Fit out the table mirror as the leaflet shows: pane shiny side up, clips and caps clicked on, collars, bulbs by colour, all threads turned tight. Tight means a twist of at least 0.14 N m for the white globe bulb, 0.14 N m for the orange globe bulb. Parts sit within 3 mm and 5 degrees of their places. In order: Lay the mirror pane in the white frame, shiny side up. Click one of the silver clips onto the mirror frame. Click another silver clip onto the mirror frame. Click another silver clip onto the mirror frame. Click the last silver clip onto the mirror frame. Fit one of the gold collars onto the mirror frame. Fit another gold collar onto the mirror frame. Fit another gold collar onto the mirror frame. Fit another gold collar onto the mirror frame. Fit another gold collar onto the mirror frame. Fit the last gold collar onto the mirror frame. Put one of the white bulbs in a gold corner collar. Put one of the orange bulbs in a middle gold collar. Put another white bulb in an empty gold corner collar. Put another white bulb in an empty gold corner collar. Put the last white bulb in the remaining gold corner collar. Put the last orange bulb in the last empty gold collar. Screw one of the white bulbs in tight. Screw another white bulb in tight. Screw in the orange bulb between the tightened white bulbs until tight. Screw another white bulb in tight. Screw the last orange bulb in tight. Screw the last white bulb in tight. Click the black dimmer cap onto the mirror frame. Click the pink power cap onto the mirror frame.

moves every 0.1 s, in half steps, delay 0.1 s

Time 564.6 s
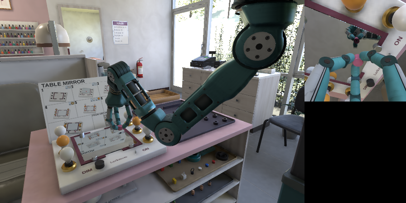C517 R464579419500600500540500408015t500490652i516509652m484509652e515567384

Ri482492490m517494492 B455500499
Ri482492490m517494492 B447500499
Ri482492490m517494492 B447500499
Ri482492490m517494492 B455500499
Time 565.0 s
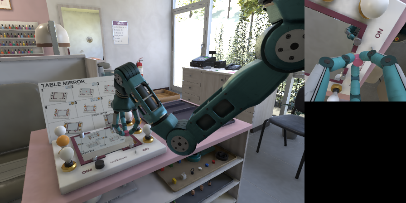C517 R476578401500600500540501408015t500490652i516509652m484509652e526567368

Ri482492490m517494492 B469500500
Ri482492490m517494491 B486500499
Ri482492490m517494491 B498500493
Ri482492491m517494492 B502500487
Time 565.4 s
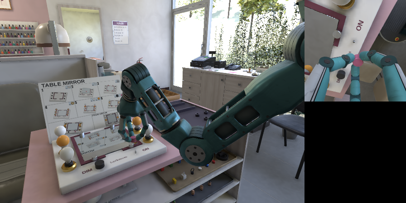C517 R480578394500600501540501408015t500490652i516509652m484509652e530567360

Ri482492491m517495492 B501500487
Ri482492491m517495492
Ri482492490m517495492
Ri482492490m517495492
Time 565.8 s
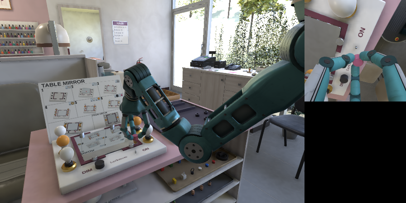C517 R482578398500600500537500407015t500490652i516509652m484509652e531567363

Ri482492490m517495492
Ri482492490m517495492
Ri482492490m517495492
Ri482492490m517495492
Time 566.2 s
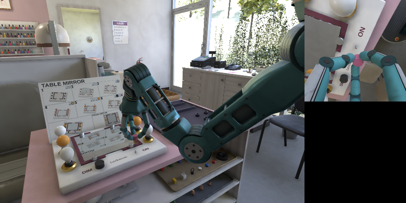C517 R482579398500600500538500407015t500490652i516509652m484509652e531567363

Ri482492490m517495492
Ri482492490m517495492
Ri482492490m517495492
R499502502t500509495i482492490m517495492
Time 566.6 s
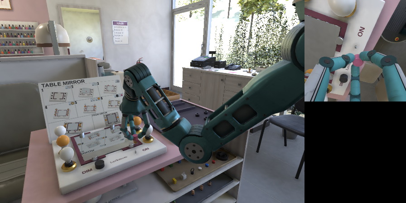C517 R482579398500600500538500407015t500490652i516509652m484509652e531567363

R499516502i482493490m517495492
R500532504i482493490m517495492
R499540506i482493490m517495492
R498540508i482493490m517495491
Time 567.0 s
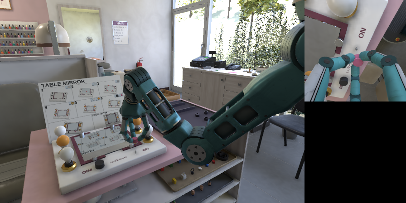C517 R481584399500600500538500407015t500490652i516509652m484509652e533569362

R497536505i482493490m517495491
R499532502i482493490m517495491
R501526498i482493490m517495492
R501522498i482493490m517495492
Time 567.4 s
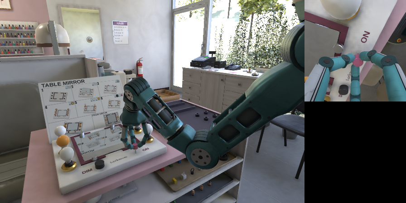C517 R481591399500600500537500407015t500490652i516509652m484509651e536571361

R500518500i482493490m517495492
R500516500i482493490m517495492
Ri482493490m517495492
Ri482493491m517495492
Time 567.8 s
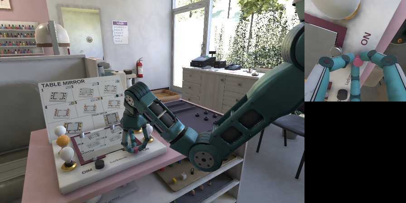C517 R481594399500600500538500407015t500490652i516509651m484509651e538573360

Ri482493491m517495492
Ri482493491m517496492
Ri482493491m518496492
Ri482493491m518496492
R499500502i482493491m518496492
Ri482493491m518496492
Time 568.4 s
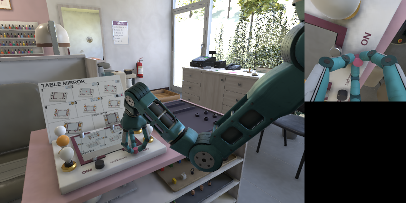C517 R481594399500600500538500407015t500490652i516509651m484509651e538573360

Ri482493491m518496492
Ri482493491m518496492
Ri482493491m518496492
Ri482493491m518496492
R499502502i481493491m518496492
R499508502i481493491m518496492
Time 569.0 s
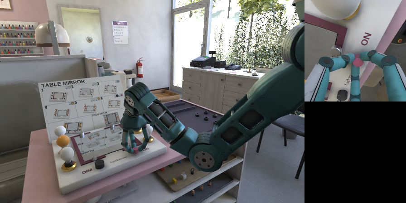C517 R481594399500600500538500407015t500490652i516509652m484509651e538573360

R499512502t501508496i481493490m518496492
R499514502i481493490m518496492
R499514502i481493490m518496492
R499514502i481493491m518496492
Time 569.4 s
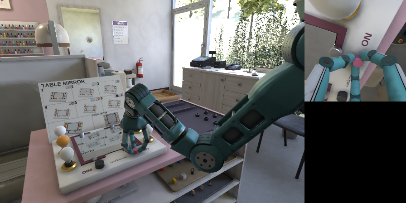C517 R481595399500600500538501407015t500490652i516509651m484509651e538573360

R499514502i482493491m518496492
Ri482493491m518496492
R499508502i482493491m518496492
R499500502i482493491m518496492
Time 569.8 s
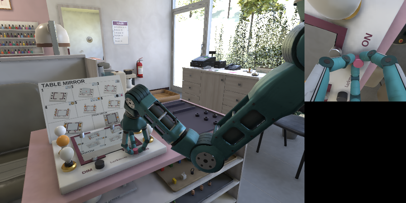C517 R481595399499600500538501407014t500491651i516509651m484509651e538573360

R499494502i482493491m518496492
R499490502i481493491m518496492
R499488502i481493491m518496492
Rt501507497i481493490m518496492
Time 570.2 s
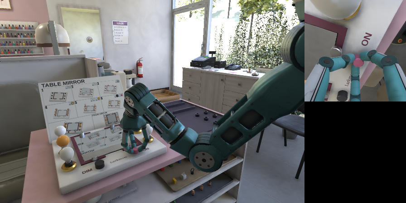C517 R481594399500600500538500407015t500490652i516509652m484509651e538572360

Ri481493490m518496492
Ri480493490m518496492
Ri481493490m518497492
R501500498t501507496i481493490m518497492
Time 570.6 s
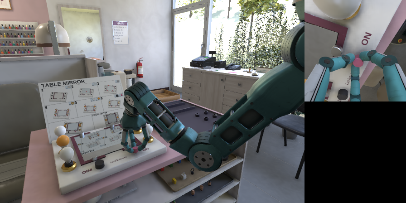C517 R481593399500600500538500407015t500490652i516509652m484509651e537572360

R502500492t501507496i481493490m518497492
R505500489t501507496i481493490m518497492
Ri481493490m518497492
Ri481493490m518497492
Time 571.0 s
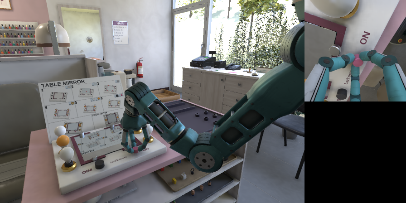C517 R481593399500600501537501407015t500490652i516509651m484509651e538573360

Ri481493490m518497492
Ri481493490m518497492
Rt500504498i490496495m509498496
Rt500501500i499500500m501500500
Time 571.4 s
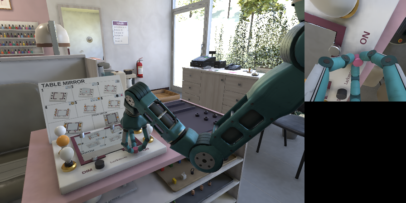C517 R481593399500600501537501407016t500489652i516509651m484509651e538573360

Rt500499500i501500500m499500500
Rt500498500i501501500m499501500
Rt500498500i501501500m498501500
Rt500497500i502501500m498501500
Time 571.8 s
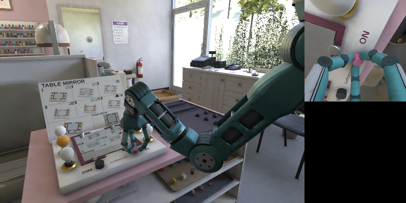C517 R481593398500600500538501407020t500487652i518510652m482510652e538573360

Rt500489500i506503500m494503500
R500502500t500487499i505503500m495503500
Rt500491500i503502500m497501500
Rt500497500i499500500m501500500
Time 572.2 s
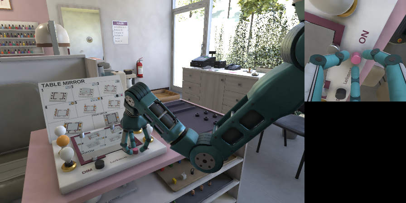C517 R481593398500600500538500407036t500475652i523513652m477513652e538573360

Rt500501501
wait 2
Rm500500501
R500496500
R500492500
R500486500
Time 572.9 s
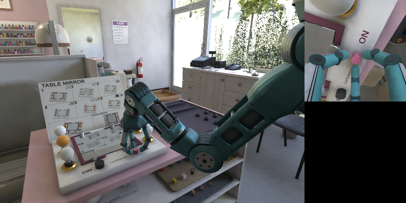C517 R481593398500600500538500407033t500476653i521512652m478512653e538573360

R500480500
R500482500
R500490500
hold
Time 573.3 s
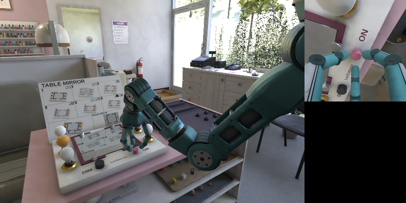C517 R481589398500600500538500407033t500476653i521512652m478512653e536572360

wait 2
Rt500506500i497498501m505497500
hold
Rt500506500i496498501m505497500
Rt500506500i495497500m505497500
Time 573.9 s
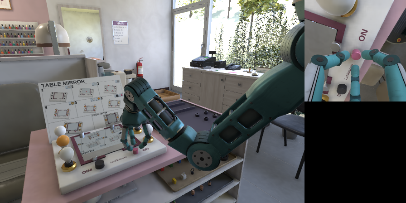C517 R481589398500600500538500407025t500481653i519511653m482510653e536572360

Rt500506500i495497500m505497500
Rt500506500i494497500m505497500
Rt500506499i495497499m506497499
Rt500506499i494497499m505497499
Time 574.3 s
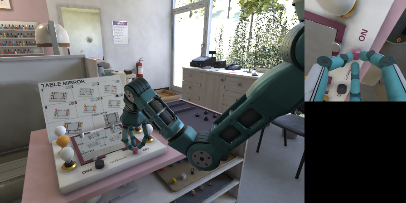C517 R481589398500600500538500407013t500487653i514508653m487508653e536572360

Rt500505500i495497500m505497500
Rt500504500i496497500m504498500
Rt500504500i495497500m504497500
Rt500501499i498499499m502499499
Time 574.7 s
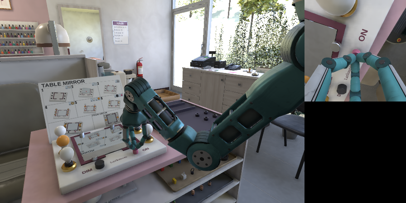C517 R481589398500600500538500407001t500493653i508505653m492505653e536572360

Rt500505498i494497497m506496497
Rm507496496
Ri494497497
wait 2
R500504500
R500508500
R500512500
R500512500m505497497
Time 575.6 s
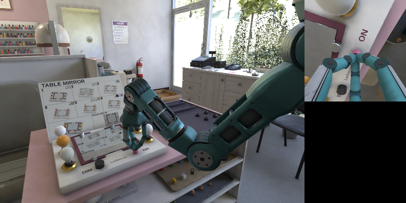C517 R481590398500600500538500407000t500493653i507504653m493504653e537572360

R502514501t500507497i492495496m508495496
R500516500t500512493i486492491m514492491
Rt500515492i482490488m518490488
R500512500
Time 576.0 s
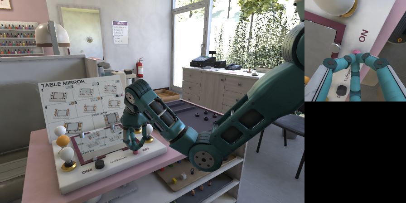C517 R481591398499600501538501407000t500494653i507504652m493504653e537572360

R500506500
R500500500
R500494500
R500490500
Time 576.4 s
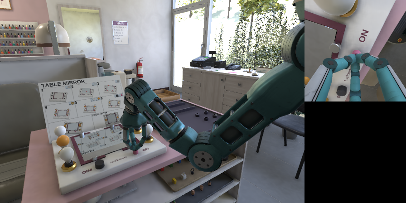C517 R481591398500600500537500407000t500494653i506504652m494504652e537572360

R503490499t500514492
R503496499
hold
hold
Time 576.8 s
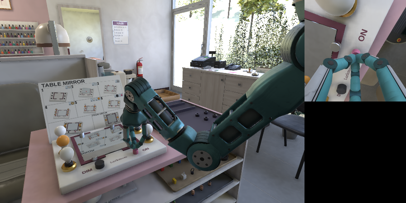C517 R482589398500600500538500407000t500494653i506504652m494504652e536572360

Ri484491489
Rt500506495i491495493m510494493
Rt500492498i505503498m495503498
Rt500482500i515508500m485508500
Rt500482501i515509501m485509501
Rt500488501
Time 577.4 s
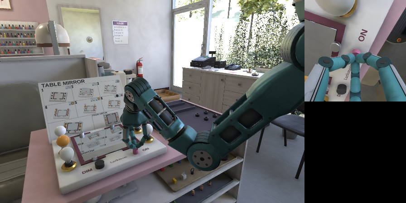C517 R482589398500600500538500407016t500482652i514508651m487508651e536572360

Ri505503501
hold
Rt500501500m500500499
Rm501500500
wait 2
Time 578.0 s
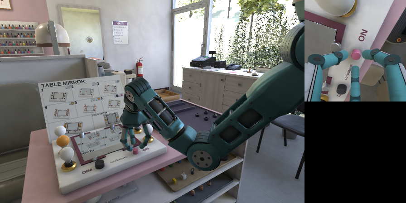C517 R482589398500600500538500407033t500476652i522513652m479512653e536572360

R500510500
R500518500
R500522500
R500516500
R500510500
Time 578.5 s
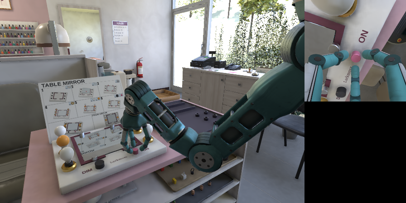C517 R482593398500600500538500407032t500476652i522513652m479512653e538573360

hold
hold
hold
Rt500504500i496497500m505497500
hold
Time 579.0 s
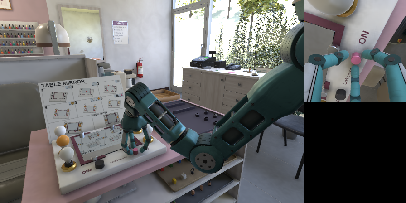C517 R482594398500600500538500407031t500477652i521512653m480512653e538573360

Rt500504500i496497500m505497500
Rt500504500i495497500m505497500
Rt500504500m505497500
Rt500504501i498499500m501500500
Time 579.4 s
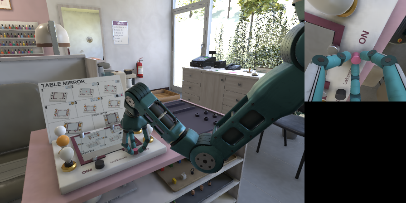C517 R482594398500600500538500407020t500482652i517510653m485509653e538573359

Rt500504500i500500499m500500499
Rt500503498i494497497m507496496
Rt500507496i487493494m514492493
Rt500511493i482490490m519489489
Ri482490490
Rt500511494m518490490
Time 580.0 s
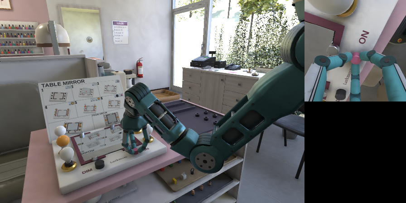C517 R481594398500600500538500407017t500485651i515509652m486508652e538573359

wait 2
R500496500
R500494500
R500492500
R502490501
hold
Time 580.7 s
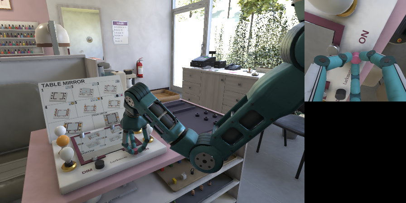C517 R481593398500600500538500407017t500484651i515509652m486508653e538573360

hold
Rt500508496i486493493m514493493
Rt500503499i495497498m505497498
R500494500500502500500t500499500i501500500m499500500
Rt500499500
R500498500500502500500t500498500i501501499m499501499
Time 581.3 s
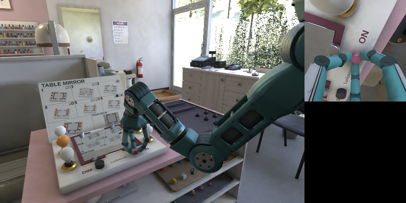C517 R481593398500600500537500407020t500483652i517510653m484509653e538573360

Rt500497500i501501499m498501499
R500504500500502500500t500494500i505503499m494504499
R500498500t500488501i509505500m490506500
R503476499t500484500i513507500m486508500
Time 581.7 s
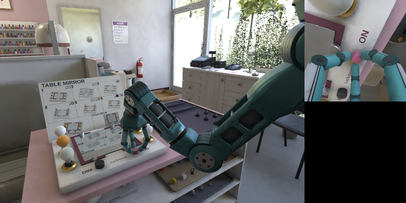C517 R481593398500600500536500407031t500477652i521512652m479512652e537573360

R503448499t500481500i515509500m485509500
R500420500t500481500i516509500m484509500
R500406500t500484500i514508500m485508500
R500398500
